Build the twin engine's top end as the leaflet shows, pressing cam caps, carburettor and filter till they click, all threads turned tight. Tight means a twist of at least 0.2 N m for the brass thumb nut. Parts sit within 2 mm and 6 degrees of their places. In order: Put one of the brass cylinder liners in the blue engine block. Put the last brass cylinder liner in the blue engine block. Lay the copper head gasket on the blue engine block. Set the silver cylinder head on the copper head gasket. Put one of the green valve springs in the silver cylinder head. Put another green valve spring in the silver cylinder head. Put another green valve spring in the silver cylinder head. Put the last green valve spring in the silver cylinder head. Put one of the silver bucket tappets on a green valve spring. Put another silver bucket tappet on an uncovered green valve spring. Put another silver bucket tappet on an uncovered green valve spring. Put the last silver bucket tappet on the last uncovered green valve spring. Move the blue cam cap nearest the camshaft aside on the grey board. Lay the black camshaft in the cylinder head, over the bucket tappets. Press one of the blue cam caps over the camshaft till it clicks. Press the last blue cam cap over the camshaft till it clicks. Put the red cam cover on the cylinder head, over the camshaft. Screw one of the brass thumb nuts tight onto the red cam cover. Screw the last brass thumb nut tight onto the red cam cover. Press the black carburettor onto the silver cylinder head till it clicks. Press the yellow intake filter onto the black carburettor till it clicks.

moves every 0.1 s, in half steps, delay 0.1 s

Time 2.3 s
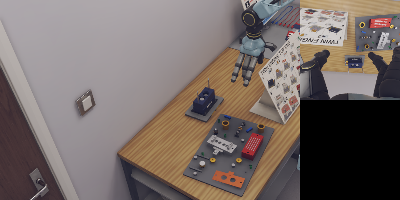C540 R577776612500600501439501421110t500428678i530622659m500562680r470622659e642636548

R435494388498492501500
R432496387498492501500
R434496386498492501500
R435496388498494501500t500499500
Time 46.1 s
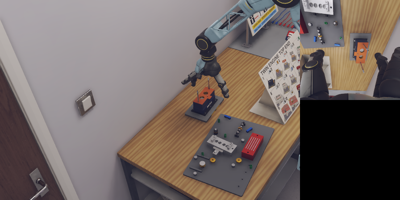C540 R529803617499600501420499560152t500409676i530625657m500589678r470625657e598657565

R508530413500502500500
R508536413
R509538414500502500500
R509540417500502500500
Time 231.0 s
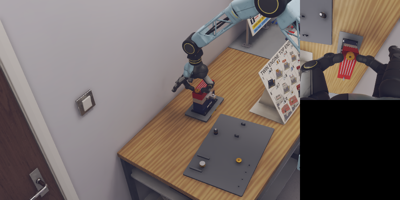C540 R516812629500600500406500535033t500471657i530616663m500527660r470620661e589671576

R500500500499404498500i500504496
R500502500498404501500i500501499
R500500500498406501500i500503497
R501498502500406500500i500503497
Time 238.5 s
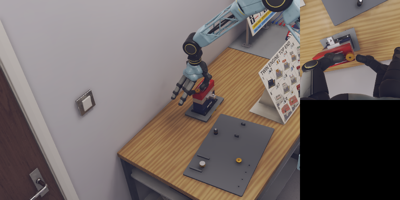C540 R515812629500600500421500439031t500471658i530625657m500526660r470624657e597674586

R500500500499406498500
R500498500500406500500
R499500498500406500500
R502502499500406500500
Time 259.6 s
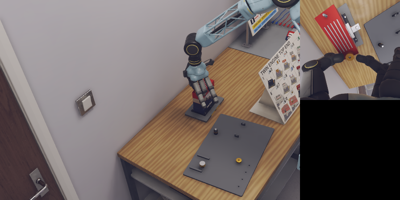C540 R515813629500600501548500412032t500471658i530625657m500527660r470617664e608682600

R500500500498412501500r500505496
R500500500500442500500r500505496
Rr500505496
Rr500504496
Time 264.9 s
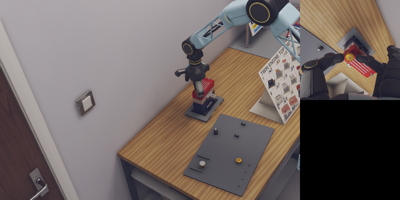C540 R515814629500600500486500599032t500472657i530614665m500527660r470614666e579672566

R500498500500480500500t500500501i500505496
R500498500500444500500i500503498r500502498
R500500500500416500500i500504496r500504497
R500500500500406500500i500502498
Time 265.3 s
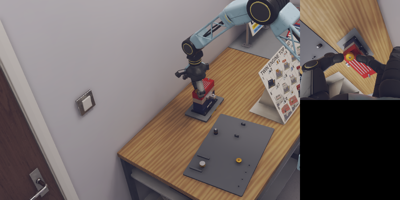C540 R515813629500600500471500596032t500471658i530623659m500527660r470622660e580671567

R500500500500404500500r500502498e533500539
R500498500500404500500
R503500501498406501500
R500500500498406501500
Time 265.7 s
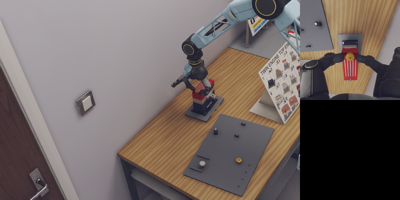C540 R515813629500600501418500557032t500471658i530625657m500527660r470625657e587671574

R500500500500406500500
R500500500500406500500
R499500498499406498500
R500500500499406498500
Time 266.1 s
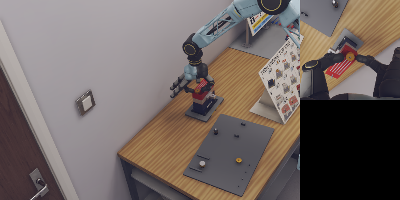C540 R515813629500600500400500494032t500471658i530625657m500527660r470625657e592672581

R500500500500404500500
R500500500498404501500
R500500500498406501500
R500500500500406500500
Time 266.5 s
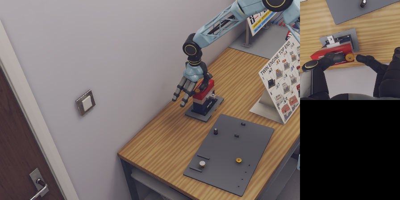C540 R515813629500600500426500433032t500471658i530625657m500527660r470625657e598675588

R500500500500406500500
R500500500500406500500
R501500502500406500500
R500500500500406500500
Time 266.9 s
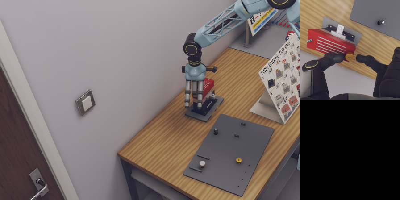C540 R515813629500600500483500401032t500471658i530625657m500527660r470625657e603678594

R499498498498406501500
R499502498498406501500
R500500500500404500500e529528536
R500500500500404500500
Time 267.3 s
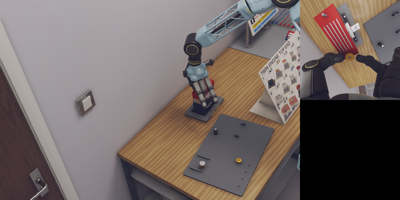C540 R515813629500600500548500412032t500471658i530625657m500527660r470625657e609682601

R500500500500426500500
R500500500500462500500
hold
hold
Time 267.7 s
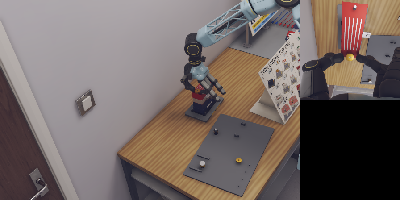C540 R516813629500600500585500447032t500471658i530625657m500527660r470625657e613687606

hold
Rt500502500m500499500
R500500500t500505500m500495500
hold
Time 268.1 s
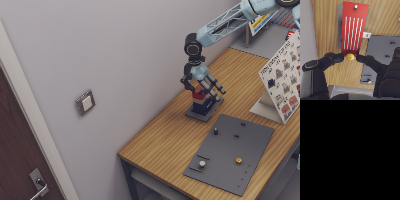C540 R515813629500600500585500447032t500472658i530625657m500527660r470625657e613687606

Rt500504500m500495500
Rt500503500m500495500
Rt500503500m500495500
Rt500503500m500501500
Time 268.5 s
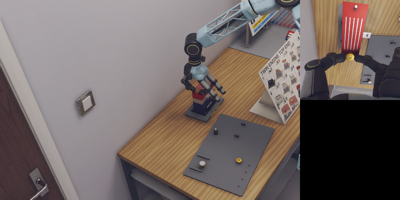C540 R515813629500600500584500446021t500476658i530625657m500521660r470625657e613687606

Rt500501498i500499501m500496498
Rt500507495i500494505m500485492r500494505
Rt500512492i500493506m500476486r500493506
R500500500500506500500t500513492i500492506m500475485r500493506
R500500500500536500500t500514493i500492506m500475486r500492506
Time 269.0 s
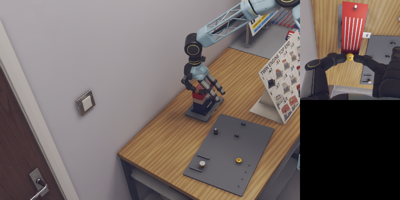C540 R516813629500600500584500446017t500479657i530620661m500519659r470620661e613687606

R500500500500570500500i500492506r500492506
R500500500500590500500i500492505r500492506
R500500500500596500500i500492505m500475485r500492505
R500500500500596500500i500492505r500492505
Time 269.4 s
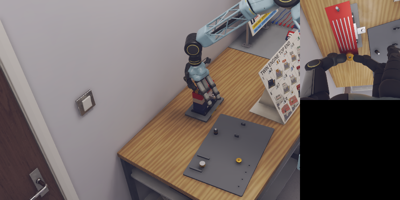C540 R515813629500600500557500418016t500479657i530611668m500518660r470611668e610683602

R500500500500596500500t500515492i500492505r500494504
R500500500500594500500i500492505r500494503
R501500502500594500500
R500500500500594500500
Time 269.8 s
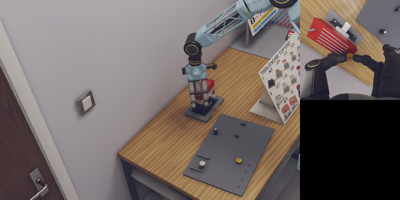C540 R515813629500600500493500400016t500479657i530601674m500518660r470603673e604678595

R501500502500594500500i500499500r500497501
R503500501500594500500r500496502
R502500499500594500500
R502500499499594498500t500514492i500498501r500497501e474492471
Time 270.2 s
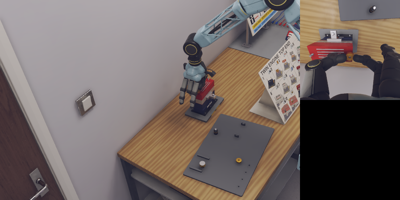C540 R515813629500600500433500425016t500479657i530598675m500518660r470598675e599675589

R502500499500596500500
R502502499500596500500
R502500499502594499500
R502500499500594500500
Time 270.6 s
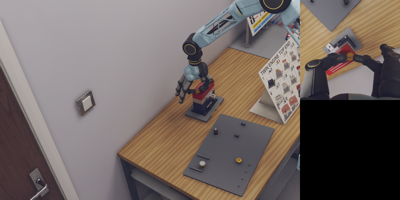C540 R515813629500600500401500483016t500479657i530596676m500518660r470595676e593673582

R502500499500592500500
R502500499500576500500
R502500499502558499500
R502500499502550499500
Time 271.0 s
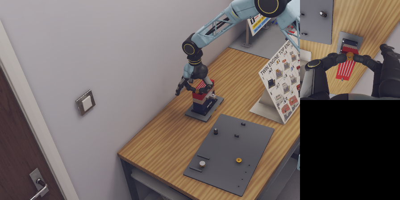C540 R515813629500600500410500544016t500479657i530596676m500518660r470595676e588672576

R502500499500548500500
R502500499500548500500
R502500499500548500500
R502500499500548500500
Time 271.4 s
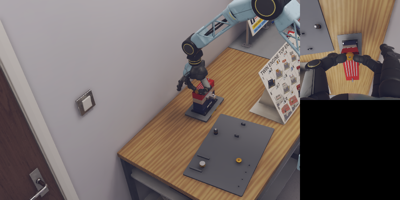C540 R515813629500600500430500572016t500479657i530596676m500518660r470595676e585671572

R502500499500546500500
R502500499500546500500
R502500499502548499500
R502500499502548499500
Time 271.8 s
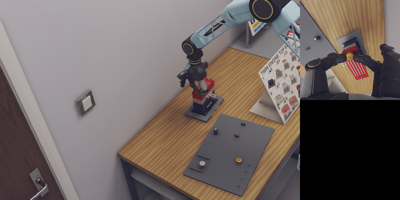C540 R515813629500600500458500591016t500479657i530596676m500518660r470595676e582671569

R502500499500546500500
R502500499500530500500
hold
hold
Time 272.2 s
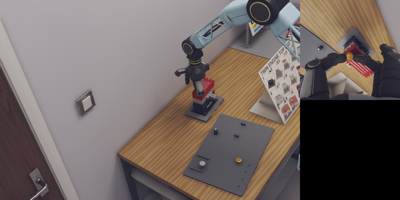C540 R515813629500600500486500599016t500479657i530596676m500518660r470595676e579671566

hold
Rt500507497m500486493
Rt500501500m500499500
Rt500499500m500501500
R500502500
Rt500499500
Rt500498500m500501500
Rt500494500i500502499m500505500r500502499
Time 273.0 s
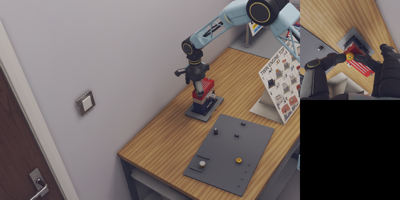C540 R515813629500600500487500599019t500478657i530596676m500520660r470595676e579672566

Rt500492501i500515492m500508500r500515492
Rt500494500i500517490r500517491
Rt500498500i500516490m500502500r500516490
Ri500513490r500515490
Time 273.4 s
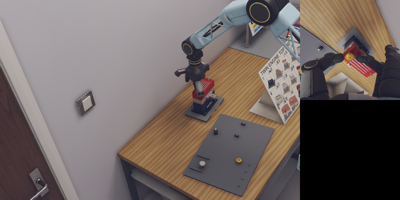C540 R515813629500600500487500599033t500471658i530610669m500527660r470609669e579672566

Ri500512491r500512491
Rr500508493
Ri500505496r500503497
R500500500500480500500i500502498r500503497
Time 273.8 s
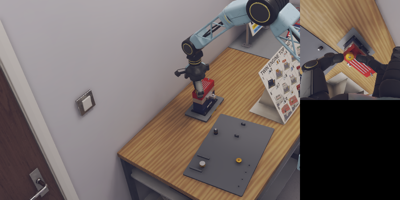C540 R515813629500600500487500599032t500471658i530623658m500527660r470620661e579672566

R500500500500442500500r500503497
R500500500500412500500
R500500500498400501500i500503497r500503497
R500500500498400501500r500506494
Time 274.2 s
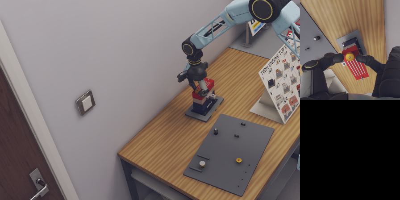C540 R515813629500600500447500585032t500471658i530621660m500527660r470618663e582671569

R500500500500400500500
R502500499500402500500
R500500500500402500500
R501500502500422500500i500504496
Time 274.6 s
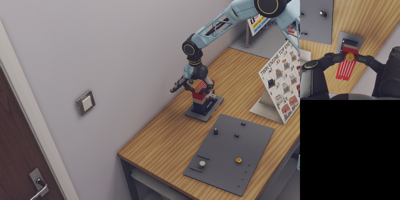C540 R515813629500600500405500530032t500471658i530622660m500527660r470619662e588672576

R500500500500458500500
hold
R499498498
hold
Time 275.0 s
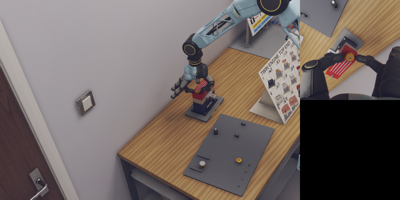C540 R515814629500600501400500503032t500471658i530622660m500527660r470619662e591672580

hold
R500500500
Rt500503500i500503497m500496500
Rt500505500m500495500
Rm500495500
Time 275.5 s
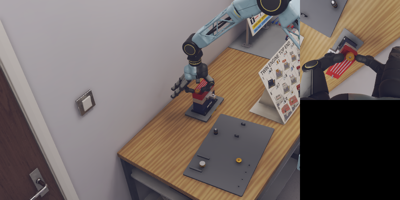C540 R515813629500600501400500504029t500472658i530621660m500525660r470619662e591672579

Rt500504500m500495500
Rm500495500
Rt500503500m500500499
Rt500503500m500501499
Rt500504497i500502498m500490495r500504496
Rt500509495i500499501m500479490r500501499
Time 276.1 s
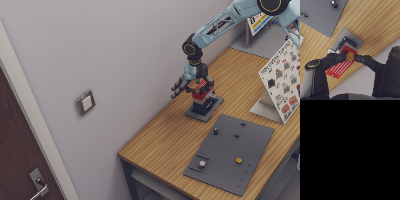C540 R515813629500600501400500504019t500478658i530621661m500521660r470619662e591672579

Rt500513492i500495504m500473485r500497502
R502500499500508500500i500493505r500495504
R502500499500522500500t500515492i500492506m500474485r500495504
R502500499500532500500i500492505r500497502
R502500499500536500500i500492505e495500496
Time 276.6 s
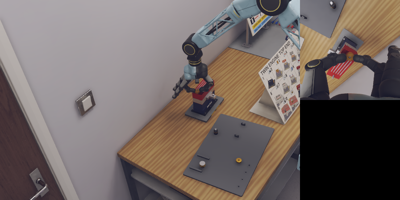C540 R515813629500600501400500510016t500479657i530613666m500519660r470611668e590672579

R502502499500538500500i500493504r500498501
R503502501500538500500i500493504r500497502
R502502499500538500500i500493504r500496502
R502502499500538500500
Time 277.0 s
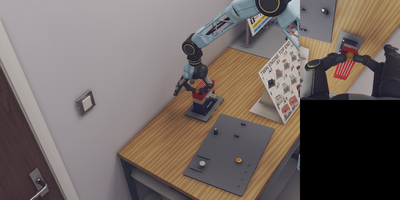C540 R515813629500600500406500534016t500479657i530604672m500518660r470608670e589672577

R502502499500538500500i500496502r500497502
R503502501500538500500r500495502
R502502499500538500500
R503502501500538500500i500498501r500498501
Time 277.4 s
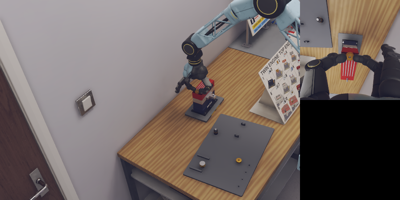C540 R515813629500600500417500556016t500479657i530598675m500518660r470603673e587672575

R502502499500532500500r500495502
R502502499500524500500
R502502499500518500500
R502502499500514500500
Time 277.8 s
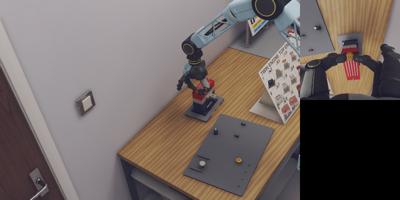C540 R515813629500600500431500572016t500479657i530597676m500518660r470597675e585671573

R502502499500514500500
R500500500500498500500
hold
hold
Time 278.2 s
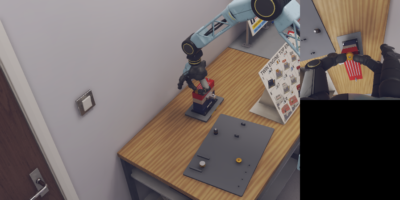C540 R515813629500600500435500576016t500479657i530597676m500518660r470595676e585671572

hold
hold
R500500500500516500500
R500500500500530500500
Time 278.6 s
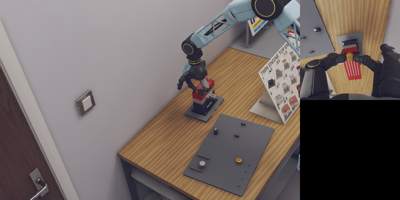C540 R515813629500600500434500575016t500479657i530597676m500518660r470595676e585671572

R500500500500524500500
hold
hold
hold
hold
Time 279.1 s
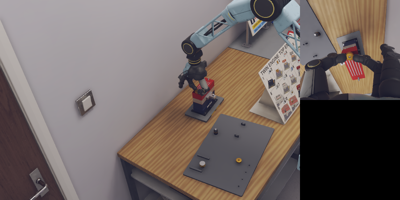C540 R515813629500600500444500583016t500479658i530597676m500518660r470595676e584671571

Rt500508496m500486493
R500498500t500501500m500499500
Rt500499500m500501500
R502498499
R502498499500502500500t500498500m500501500
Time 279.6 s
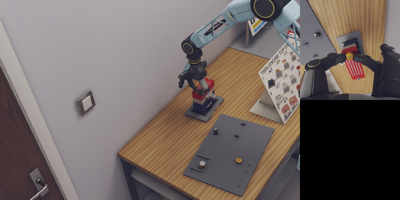C540 R515813629500600500444500583017t500478658i530597676m500519660r470595676e584671571

R500496500t500498500m500501500
R500488500t500495500i500502499m500505500r500502499
R500480500t500492500i500514492m500509499r500515492
R503474496t500490500i500517490m500511499r500520489
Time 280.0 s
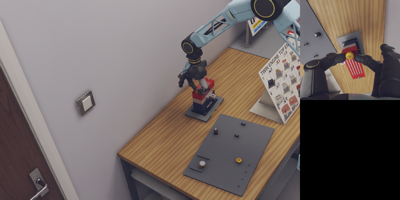C540 R515811629500600500445500583024t500475658i530598675m500522660r470597675e584671571

R507476487t500489501i500516490m500511500r500519488
R517480461500496500500i500514490r500514489
R528486432500490500500i500511491r500510492
R540490400500480500500t500498500
